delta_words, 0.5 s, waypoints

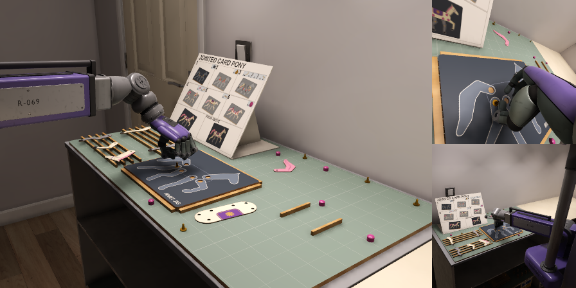R -106 412 1046, 0 100 1, 97 0 -24, 4, tips 18 31 104, 18 65 105, 7 36 86, -9 31 78, -18 32 70. Base. Camera 452, 0 33 94, 100 0 0

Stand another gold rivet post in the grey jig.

R right 117 up 12 near 23 tipaway 5 cw 5 tipright 2 close 3t500501499i500497499m499500500r500500500l501500501 B500500500
